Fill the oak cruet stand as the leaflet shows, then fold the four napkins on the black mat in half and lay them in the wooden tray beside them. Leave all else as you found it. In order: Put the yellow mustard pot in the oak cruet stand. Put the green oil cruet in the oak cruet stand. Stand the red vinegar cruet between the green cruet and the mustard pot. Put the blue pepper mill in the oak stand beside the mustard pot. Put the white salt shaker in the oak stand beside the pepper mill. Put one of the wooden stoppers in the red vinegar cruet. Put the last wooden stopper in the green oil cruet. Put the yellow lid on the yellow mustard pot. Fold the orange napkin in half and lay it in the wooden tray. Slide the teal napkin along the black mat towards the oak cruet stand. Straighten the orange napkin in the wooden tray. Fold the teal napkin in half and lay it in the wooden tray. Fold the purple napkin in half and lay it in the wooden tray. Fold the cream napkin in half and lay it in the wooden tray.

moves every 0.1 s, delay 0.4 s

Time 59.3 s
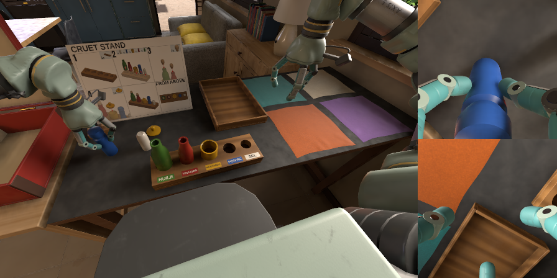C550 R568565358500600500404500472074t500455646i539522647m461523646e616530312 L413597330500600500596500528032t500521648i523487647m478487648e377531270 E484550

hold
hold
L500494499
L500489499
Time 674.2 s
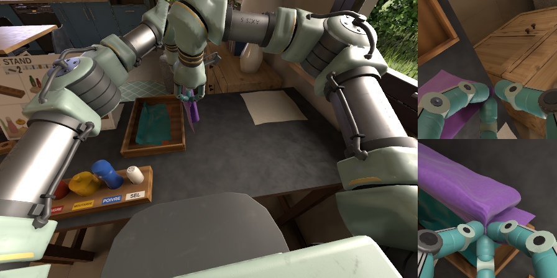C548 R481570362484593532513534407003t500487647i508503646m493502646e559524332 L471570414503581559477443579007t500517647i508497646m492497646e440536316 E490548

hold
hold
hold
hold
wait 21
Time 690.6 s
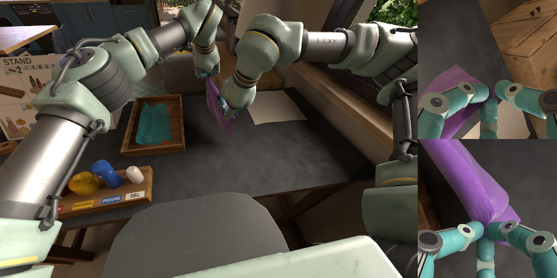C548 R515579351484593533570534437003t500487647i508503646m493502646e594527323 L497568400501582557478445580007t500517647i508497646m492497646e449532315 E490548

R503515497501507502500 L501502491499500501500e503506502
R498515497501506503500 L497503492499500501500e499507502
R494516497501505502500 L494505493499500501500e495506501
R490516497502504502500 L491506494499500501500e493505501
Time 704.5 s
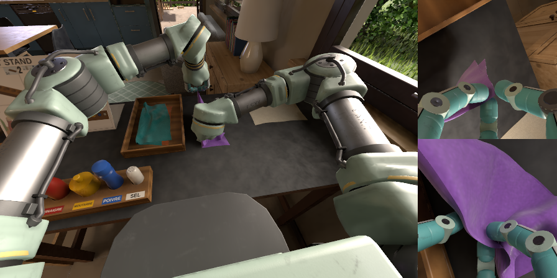C548 R493607359490579561558554439017t500467646i508503646m492503646e565541335 L487578391498585552481448583007t500517647i508497646m492497646e434536315 E490548

R499485500499501502500 L497493503
R499483501499501502500 L497493504501500499500
R499481500499501502500 L496492505501500499500
R499482501498502502500 L496492505502500499500
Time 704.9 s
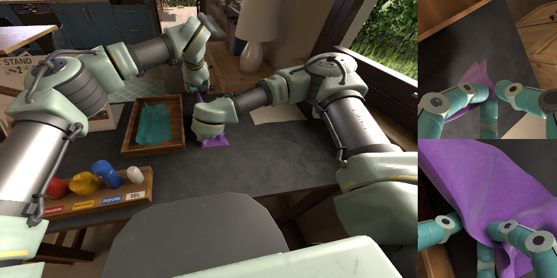C548 R493606359490579561558554439017t500467646i508503646m492503646e566540335 L486578391498585552481448583007t500517647i508497646m492497646e434536315 E490548

R499482500498502502500 L496492505
R499481501498502502500 L496492505502500499500
R500481501499501502500 L496492504
R499481501499501503500 L496492504501500499500
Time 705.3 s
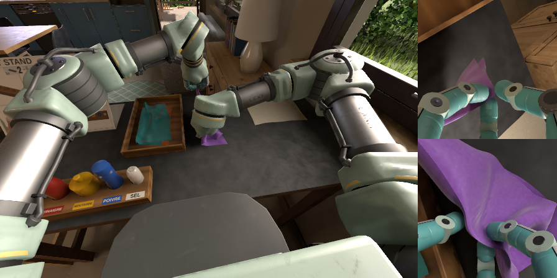C548 R493601360489579560556555438017t500467646i508503646m492503646e567538334 L486576393499585553480448583007t500517647i508497646m492497646e434535315 E490548

R499481501499501502500 L496491505501500499500
R498480501498502502500 L496491506502500499500
R498479502498502502500 L496491507
R497479503498502502500 L496492507502500499500
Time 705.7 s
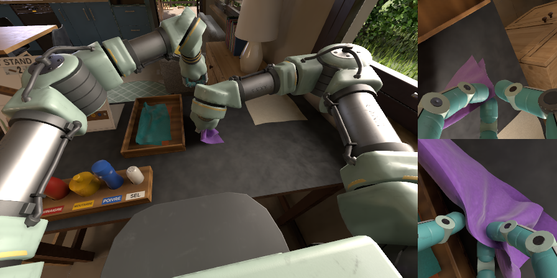C548 R493595360488580558553555435017t500467646i508503646m492503646e569535334 L485574395499584555480446582007t500517647i508497646m492497646e434535315 E490548

R496479503499502503500 L496492507
R496479503499502502500 L495491507502499499500
R496478504499502502500 L495491508
R496477504498502502500 L495491508502500499500
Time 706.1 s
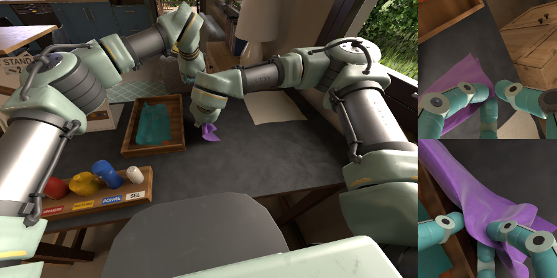C548 R492589361487581557551555433017t500467646i508503646m492503646e569532333 L483571397500583556480445581007t500517647i508497646m492497646e434534315 E490548

R496478504498502503500 L495491508
R495478503 L495491508502500498500
R496479503499501502500 L496492507
R496481502499501502500 L496493506
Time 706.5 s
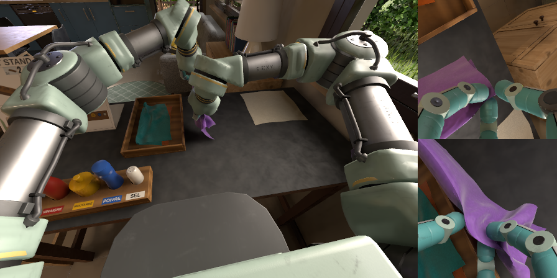C548 R491583362486582556548555432017t500467646i508503646m492503646e569529332 L482569400500582557478444580007t500517647i508497646m492497646e436533315 E490548

R497486502 L497494504
R498490501499501501500 L498495502
L499496501501500500500
R499496499
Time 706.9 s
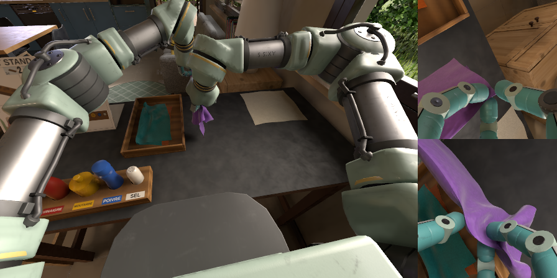C548 R490576364485583555545555430017t500467646i508503646m492503646e569526332 L481567403502581558478443579007t500517647i508497646m492497646e436533315 E490548

hold
hold
hold
L499499498
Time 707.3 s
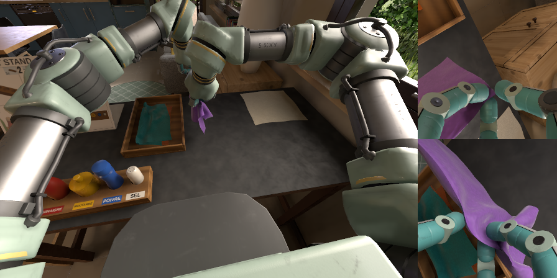C548 R490573365485583554544554429017t500467646i508503646m492503646e569525331 L480565405502581559478443579007t500517647i508497646m492497646e437533315 E490548

hold
hold
hold
hold
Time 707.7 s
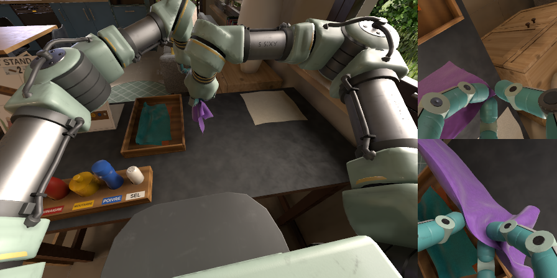C548 R489573365485583554544554428017t500467646i508503646m492503646e568525331 L480565405502581559478443579007t500517647i508497646m492497646e437533315 E490548

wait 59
R499499498 L500498497
R500499497 L500497495
R500499494 L500496492
R500500492499500500500 L499494488
R500500489498500500500 L500492485
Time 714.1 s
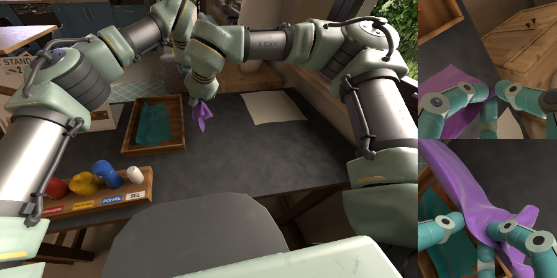C548 R489573365485583554544554428017t500467646i508503646m492503646e568525331 L480565405502581559478443579007t500517647i508497646m492497646e437533315 E490548

R500500487 L500491482
R501501486497501500500 L500490480499500501500
R501501486 L500490479
R501501485497501500500 L500489478
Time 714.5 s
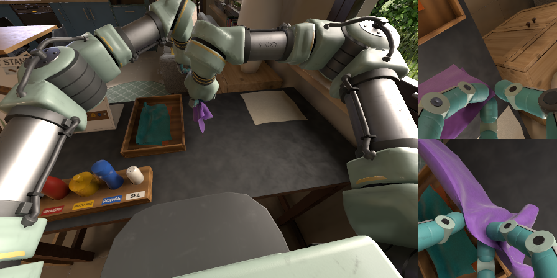C548 R490574363485583553544554428017t500467646i508503646m492503646e569525331 L480564402502581559478443579007t500517647i508497646m492497646e435532314 E490548

R501501485497500500500 L500490478
R500500485497500500500 L500490478
R500501485497500500500 L500489479
R501501484 L500489479500500501500
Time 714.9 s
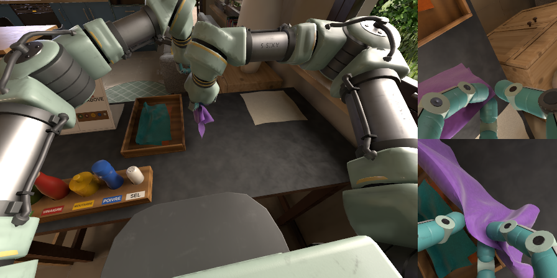C548 R490574358485585551543552426017t500467646i508503646m492503646e569525331 L481561396501581559478443579007t500517647i508497646m492497646e431529313 E490548

R501501484497501500500 L501489478
R501501485 L501490478
R501501485497501500500 L500489478e493496497
R501501485497500500500 L501489479
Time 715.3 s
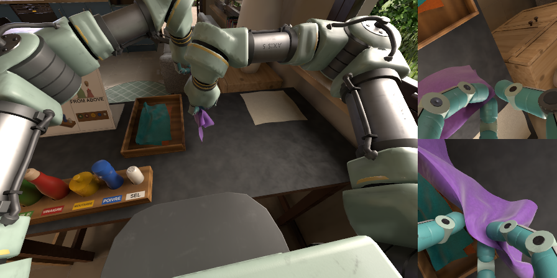C548 R490575354485586548543549425017t500467646i508503646m492503646e569525331 L481558390501581559478443579007t500517647i508497646m492497646e427526312 E490548

R501501485497500500500 L500490479499500501500
R501501485497500501500 L500490479
R501501485 L500490479
R500501487498500500500 L501491481
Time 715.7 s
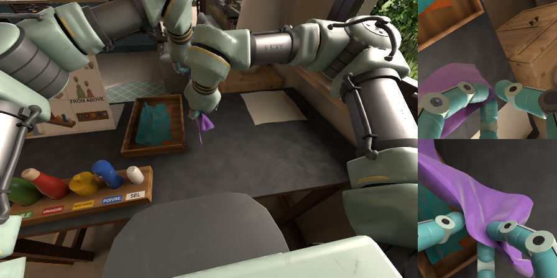C548 R491576349485588546542547423017t500467646i508503646m492503646e569525331 L481555383500581559479443579007t500517647i508497646m492497646e424523310 E490548

R500500489498500500500 L501492484
R500500492 L500494488
R500500494 L500495492
L500496495
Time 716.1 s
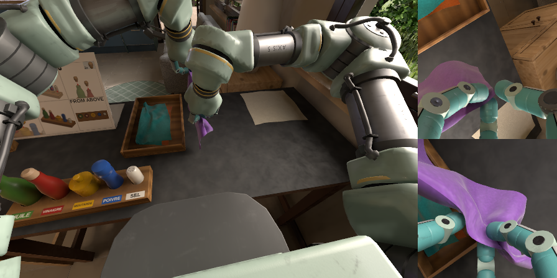C548 R491576345485589543542545421017t500467646i508503646m492503646e569525331 L482552377500581558479443579007t500517647i508497646m492497646e422520309 E490548

R500499497
hold
hold
hold
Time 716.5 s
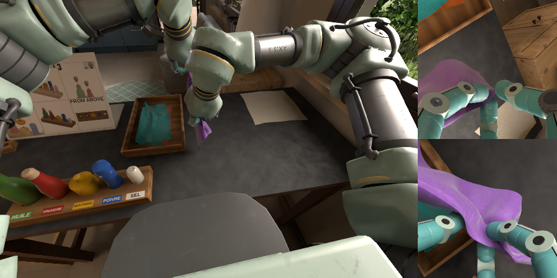C548 R491577343485589542542544421017t500467646i508502646m492503646e569525332 L482551374500581558479443579007t500517647i508497646m492497646e421519308 E490548

hold
R500499498 L500500498
R501500498 L501501498
R503501497499500500500 L503503498
R504502495 L505505497
R506504494 L507507496
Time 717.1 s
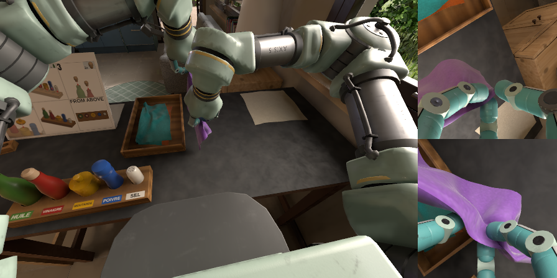C548 R491577343485590542542544421017t500467646i508502646m492503646e569525332 L482551374500581558479443580007t500517647i508497646m492497646e421519308 E490548

R507505492499500499500 L508509496499500500500
R508506492498500499500 L509511496
R509506491 L509512495499500500500
R509506492498500500500 L510512495499500500500
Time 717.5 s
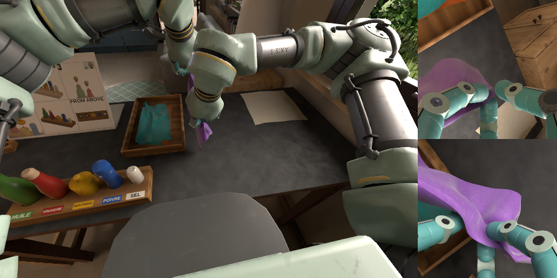C548 R493578342485590541542544420017t500467646i508502646m492503646e570526332 L483553373500581558479443580007t500517647i508497646m492497646e422519309 E490548

R509506491498500500500 L510512495499501500500
R509507492 L510512496
R510507493498500499500 L510512497499500500500
R511508496 L511513499499500500500
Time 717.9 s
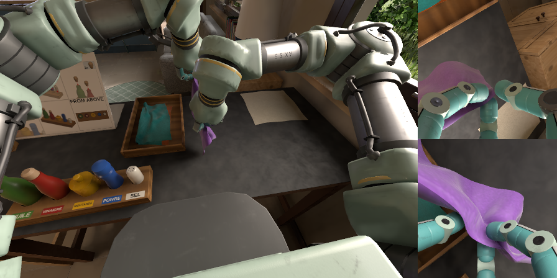C548 R495580339485591539542542420017t500467646i508502646m492503646e572527331 L486557372500582557479444580007t500517647i508497646m492497646e424521310 E490548

R512509498 L512513501
R513510501499501499500 L513514504499500500500
R514511503 L514514506
R514511504499501499500 L515515507
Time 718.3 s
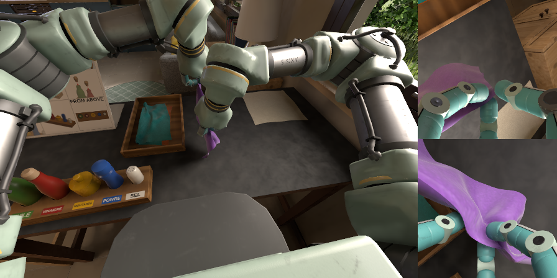C548 R499583337486592537543540419017t500467646i508502646m492503646e575529331 L490561372500583556479445581007t500517647i508497646m492497646e426524311 E490548

R515512505 L515515507
R515512506500501499500 L515515508500500499500
R515512506500501499500 L515515508
R515512506 L515515508499500499500
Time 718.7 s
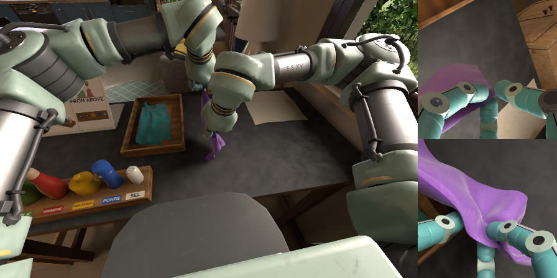C548 R503586338487592537542539418017t500467646i508502646m492503646e579532331 L494566374500583555479446582007t500517647i508497646m492497646e431527313 E490548

R515512506500501499500 L515515507
R515512506 L514515508
R515511506500501499500 L514515508
R514512507500501499500 L514515508
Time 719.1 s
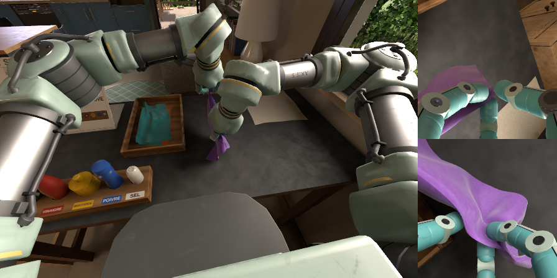C548 R508591341488592536542538418017t500467646i508502646m492503646e584535329 L499572377500584555479446582007t500517647i508497646m492497646e436530315 E490548

R514512507500501499500 L514514508
R514512508500502499500 L513513509
R513512508 L513514509500501499500
R513513508500501499500 L513514509
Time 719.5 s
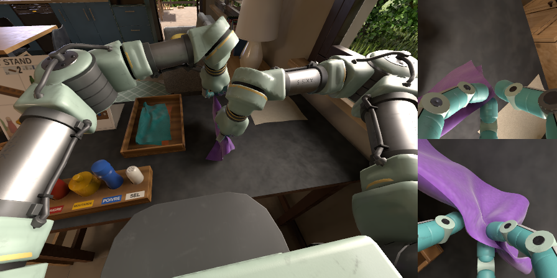C548 R513595343489593536541537417017t500467646i508502646m492503646e589538328 L504577380500584554479447582007t500517647i508497646m492497646e442534316 E490548

R513513508500501498500 L513514508e520507501
R513513508 L513513508500500499500e520506500
R513512508 L513513509e522509500
R513512508501501499500 L513513509
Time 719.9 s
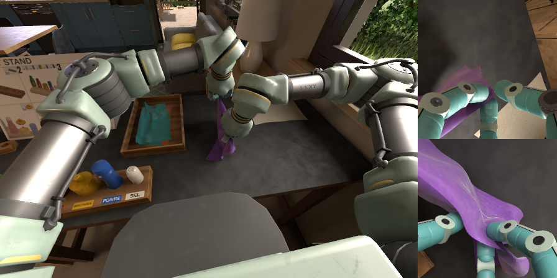C548 R518600346490593536540537416017t500467646i508502646m492503646e593541326 L509582383501584554479447582007t500517647i508497646m492497646e447538316 E490548

R513512508 L512513508500500499500
R512511507501501499500 L511511507
R509509505500501499500 L509509506
R506506503 L507506504
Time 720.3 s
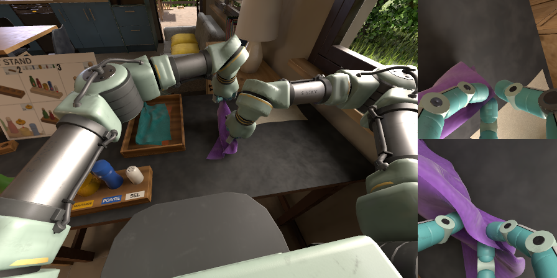C548 R522604349492593536540536416017t500467646i508502646m492503646e596544325 L513587386501584554479448583007t500517647i508497646m492497646e453540316 E490548

R504503502 L504504502500500500500
R502501501
hold
R500499499
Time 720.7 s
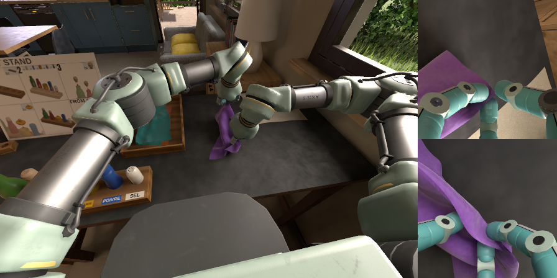C548 R525608351493593537540536416017t500467646i508502646m492503646e599546323 L517591389502585553478448583007t500517647i508497646m492497646e458543316 E490548

hold
hold
hold
hold
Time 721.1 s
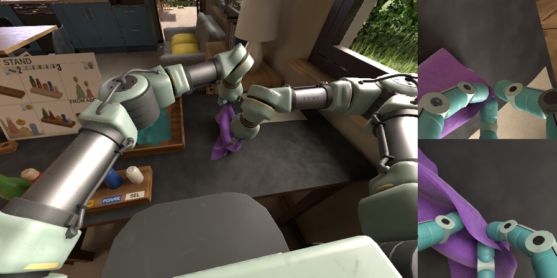C548 R526608352493593537540536416017t500467646i508502646m492503646e599546323 L517591389502585553479448583007t500517647i508497646m492497646e459544316 E490548

Rt500505500i519513500m481513500
Rt500497500i529520499m471519499
hold
Ri513508500m487508500
Ri502500501m498501501
Ri497498501m503498501
hold
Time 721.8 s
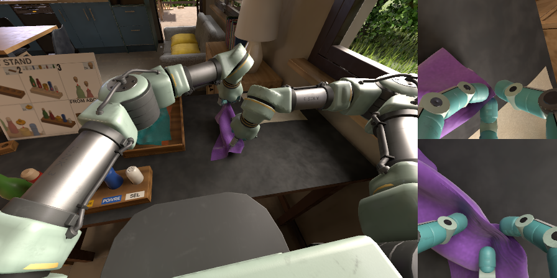C548 R526608352493593537540536416053t500466647i530518646m470517646e599546323 L517591389502585553479448583007t500517647i508497646m492497646e459544316 E490548

Rt500503500i498499500
Rt500508498i493496498m507496498
Rt500511497i489493497m511493497
Rt500497501i501500501m499500501
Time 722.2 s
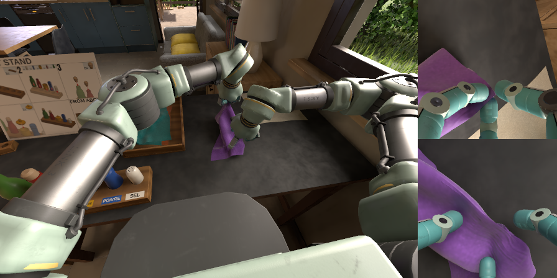C548 R526608352493593537540536416057t500464646i532518646m469518646e599546323 L517591389502585553479448583007t500517647i508497646m492497646e459544316 E490548

R499497498t500493502m495503502
hold
R499496498
R500496498i501501500
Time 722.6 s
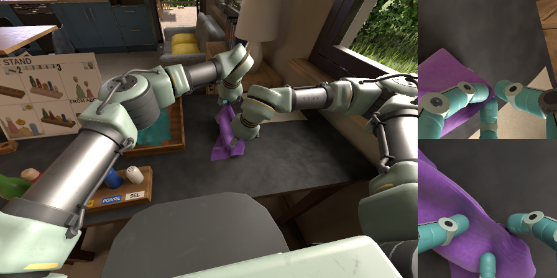C548 R526608352493593537540536416040t500472645i524514645m476514645e599546323 L517591389502585553479448583007t500517647i508497646m492497646e459544316 E490548

R500496498
R500495498
R499494498
R498493497
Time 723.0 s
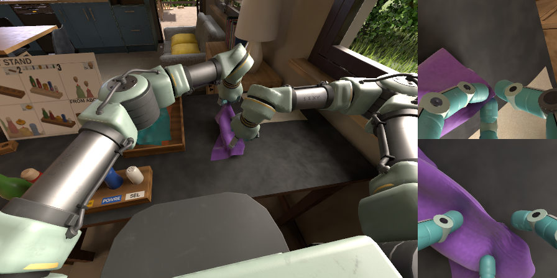C548 R526608352493593537540536416055t500464647i531517647m469518647e599546323 L517591389502585553479448583007t500517647i508497646m492497646e459544316 E490548

R496491496499500499500
R495489495
R494486495498500499500
R494485494498500500500
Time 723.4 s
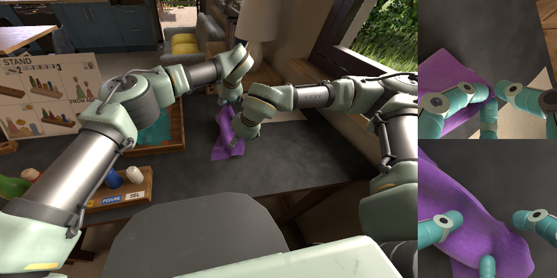C548 R526606351494593537540536416056t500464647i531518647m469518647e599545323 L517591389502585553479448583007t500517647i508497646m492497646e459544316 E490548

R493484494497500500500
R492486493497500500500
R491489493497500500500
R489493493497500500500
